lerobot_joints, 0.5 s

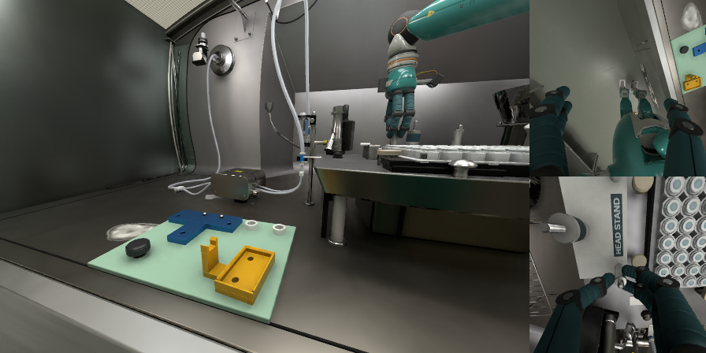R joints 78 120 -71 83 -69 97 46, 272 -643 1111, -2 1 -100, -47 88 2, 8, tips 0 -12 145, 12 14 147, -12 11 146. L joints 114 65 -60 94 -62 115 -26, 398 189 1248, 0 0 -100, 0 -100 0, 126, tips 0 75 145, 12 -74 147, -12 -74 147. Torso joints 482. Base. Head -45 12. Camera 174 -66 1092, 69 -69 -21, -71 -71 0
{"right_j1.pos": 78.2, "right_j2.pos": 120.4, "right_j3.pos": -71.0, "right_j4.pos": 83.4, "right_j5.pos": -68.8, "right_j6.pos": 96.6, "right_j7.pos": 45.9, "right_grip.pos": 6, "right_thumb_x.pos": 0.0, "right_thumb_y.pos": -12.5, "right_thumb_z.pos": 145.3, "right_index_x.pos": 11.5, "right_index_y.pos": 13.7, "right_index_z.pos": 146.5, "right_middle_x.pos": -11.5, "right_middle_y.pos": 11.2, "right_middle_z.pos": 146.3, "left_j1.pos": 114.5, "left_j2.pos": 65.2, "left_j3.pos": -60.0, "left_j4.pos": 94.3, "left_j5.pos": -62.0, "left_j6.pos": 115.3, "left_j7.pos": -26.1, "left_grip.pos": 100, "left_thumb_x.pos": 0.0, "left_thumb_y.pos": 75.1, "left_thumb_z.pos": 145.4, "left_index_x.pos": 11.5, "left_index_y.pos": -74.1, "left_index_z.pos": 146.5, "left_middle_x.pos": -11.5, "left_middle_y.pos": -74.1, "left_middle_z.pos": 146.5, "t1.pos": 482.3, "forward.pos": 0.0, "left.pos": 0.0, "turn_left.pos": 0.0, "pan.pos": -45.0, "tilt.pos": 11.9}

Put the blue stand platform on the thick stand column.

{"right_j1.pos": 85.3, "right_j2.pos": 120.3, "right_j3.pos": -64.6, "right_j4.pos": 89.0, "right_j5.pos": -69.2, "right_j6.pos": 106.8, "right_j7.pos": 55.6, "right_grip.pos": 50, "right_thumb_x.pos": 0.0, "right_thumb_y.pos": -43.2, "right_thumb_z.pos": 145.5, "right_index_x.pos": 11.5, "right_index_y.pos": 43.5, "right_index_z.pos": 146.6, "right_middle_x.pos": -11.5, "right_middle_y.pos": 42.4, "right_middle_z.pos": 146.5, "left_j1.pos": 115.0, "left_j2.pos": 65.3, "left_j3.pos": -59.8, "left_j4.pos": 94.4, "left_j5.pos": -61.8, "left_j6.pos": 115.5, "left_j7.pos": -25.9, "left_grip.pos": 100, "left_thumb_x.pos": 0.0, "left_thumb_y.pos": 75.1, "left_thumb_z.pos": 145.4, "left_index_x.pos": 11.5, "left_index_y.pos": -74.1, "left_index_z.pos": 146.5, "left_middle_x.pos": -11.5, "left_middle_y.pos": -74.1, "left_middle_z.pos": 146.5, "t1.pos": 480.9, "forward.pos": -0.1, "left.pos": 0.1, "turn_left.pos": 0.0, "pan.pos": -45.0, "tilt.pos": 11.9}
